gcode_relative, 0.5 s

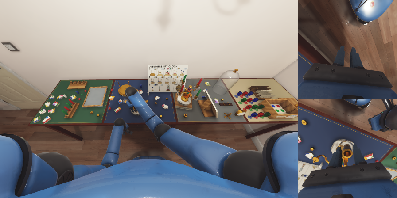R 517 110 959, 0 0 -100, -52 85 0, 35. L 388 216 752, 0 0 -100, -75 66 0, 21. Base. Head -1 54. Camera 103 -1 1681, 58 -1 -81, -1 -100 0

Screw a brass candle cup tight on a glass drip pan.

T1 G91 G1 X0.0 Y-0.8 Z0.7 A0.1 B0.0 C59.6 S35.3
